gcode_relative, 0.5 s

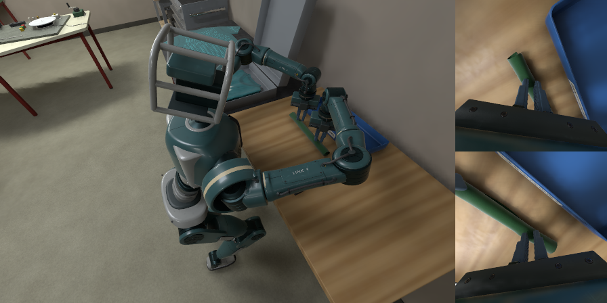R 492 -62 38, 0 -2 -100, 74 -67 1, 12. L 500 84 37, 0 1 -100, 74 -68 -1, 12. Base. Camera -44 -518 710, 18 62 -76, 93 -36 -7

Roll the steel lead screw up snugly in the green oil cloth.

T1 G91 G1 X20.2 Y-0.9 Z0.2 A0.0 B0.0 C0.0 S11.6
T2 G91 G1 X20.6 Y-1.4 Z-0.3 A0.0 B0.0 C0.0 S11.9
